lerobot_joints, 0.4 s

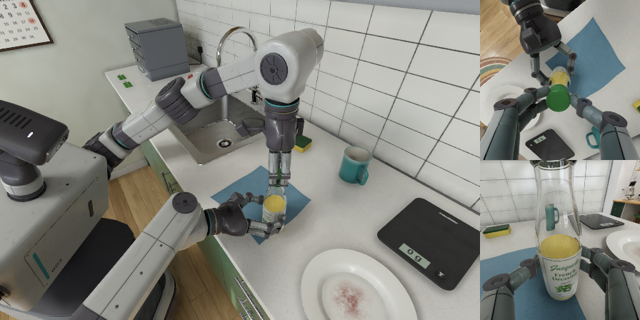R joints 133 25 -96 105 -143 47 -11, 714 111 72, 81 52 -26, 54 -84 -1, 50, tips 0 -34 145, 12 34 146, -12 33 146. L joints 145 11 -97 35 -71 115 123, 716 114 204, 1 0 -100, -12 99 0, 28, tips 0 22 145, 12 -23 146, -12 -24 146. Torso joints 75. Camera 720 -263 560, -17 74 -65, 98 19 -4
{"right_j1.pos": 132.9, "right_j2.pos": 24.9, "right_j3.pos": -96.2, "right_j4.pos": 105.2, "right_j5.pos": -142.9, "right_j6.pos": 47.2, "right_j7.pos": -10.9, "right_grip.pos": 40, "right_thumb_x.pos": 0.0, "right_thumb_y.pos": -33.6, "right_thumb_z.pos": 145.0, "right_index_x.pos": 11.5, "right_index_y.pos": 33.5, "right_index_z.pos": 146.5, "right_middle_x.pos": -11.5, "right_middle_y.pos": 33.3, "right_middle_z.pos": 146.5, "left_j1.pos": 144.6, "left_j2.pos": 11.0, "left_j3.pos": -96.7, "left_j4.pos": 34.7, "left_j5.pos": -71.1, "left_j6.pos": 114.9, "left_j7.pos": 123.0, "left_grip.pos": 22, "left_thumb_x.pos": 0.0, "left_thumb_y.pos": 21.9, "left_thumb_z.pos": 145.1, "left_index_x.pos": 11.5, "left_index_y.pos": -22.6, "left_index_z.pos": 146.1, "left_middle_x.pos": -11.5, "left_middle_y.pos": -23.8, "left_middle_z.pos": 146.1, "t1.pos": 75.3}

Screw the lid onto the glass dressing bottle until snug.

{"right_j1.pos": 133.0, "right_j2.pos": 25.0, "right_j3.pos": -96.1, "right_j4.pos": 105.3, "right_j5.pos": -142.8, "right_j6.pos": 47.2, "right_j7.pos": -11.1, "right_grip.pos": 28, "right_thumb_x.pos": 0.0, "right_thumb_y.pos": -8.8, "right_thumb_z.pos": 137.4, "right_index_x.pos": 11.5, "right_index_y.pos": 12.6, "right_index_z.pos": 141.5, "right_middle_x.pos": -11.5, "right_middle_y.pos": 12.4, "right_middle_z.pos": 141.5, "left_j1.pos": 143.7, "left_j2.pos": 11.0, "left_j3.pos": -94.7, "left_j4.pos": 34.7, "left_j5.pos": -72.9, "left_j6.pos": 115.2, "left_j7.pos": 78.2, "left_grip.pos": 11, "left_thumb_x.pos": 0.0, "left_thumb_y.pos": -2.1, "left_thumb_z.pos": 134.2, "left_index_x.pos": 11.5, "left_index_y.pos": -2.9, "left_index_z.pos": 139.3, "left_middle_x.pos": -11.5, "left_middle_y.pos": -4.1, "left_middle_z.pos": 139.4, "t1.pos": 75.4}
